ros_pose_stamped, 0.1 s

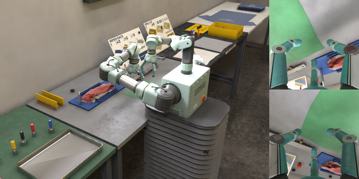R 414 -258 919, 3 1 -100, 2 100 1, 76, tips 0 -46 146, 40 23 147, -39 23 147. L 418 -46 921, 3 1 -100, 2 100 1, 75, tips 0 46 147, 40 -23 147, -40 -23 147. Base. Camera -584 1399 1822, 50 -73 -48, -82 -57 0
right_pose: {position: {x: 0.4138, y: -0.2580, z: 0.9194}, orientation: {x: 0.010, y: 1.000, z: 0.003, w: 0.015}}
right_gripper: {position: 0.0755}
right_thumb: {thumb_x: 0.0000, thumb_y: -0.0458, thumb_z: 0.1465}
right_index: {index_x: 0.0400, index_y: 0.0227, index_z: 0.1468}
right_middle: {middle_x: -0.0395, middle_y: 0.0227, middle_z: 0.1466}
left_pose: {position: {x: 0.4181, y: -0.0464, z: 0.9206}, orientation: {x: 0.008, y: 1.000, z: 0.003, w: 0.013}}
left_gripper: {position: 0.0755}
left_thumb: {thumb_x: 0.0000, thumb_y: 0.0459, thumb_z: 0.1468}
left_index: {index_x: 0.0395, index_y: -0.0226, index_z: 0.1467}
left_middle: {middle_x: -0.0398, middle_y: -0.0227, middle_z: 0.1470}
base: {forward: 0.0000, left: 0.0000, turn_left: 0.000}

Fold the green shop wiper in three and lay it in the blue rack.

right_pose: {position: {x: 0.4030, y: -0.2782, z: 0.9038}, orientation: {x: 0.010, y: 1.000, z: 0.000, w: 0.001}}
right_gripper: {position: 0.0761}
right_thumb: {thumb_x: 0.0000, thumb_y: -0.0460, thumb_z: 0.1465}
right_index: {index_x: 0.0404, index_y: 0.0228, index_z: 0.1469}
right_middle: {middle_x: -0.0403, middle_y: 0.0225, middle_z: 0.1464}
left_pose: {position: {x: 0.4074, y: -0.0644, z: 0.9054}, orientation: {x: 0.012, y: 1.000, z: 0.004, w: 0.003}}
left_gripper: {position: 0.0758}
left_thumb: {thumb_x: 0.0000, thumb_y: 0.0456, thumb_z: 0.1468}
left_index: {index_x: 0.0403, index_y: -0.0227, index_z: 0.1466}
left_middle: {middle_x: -0.0402, middle_y: -0.0228, middle_z: 0.1470}
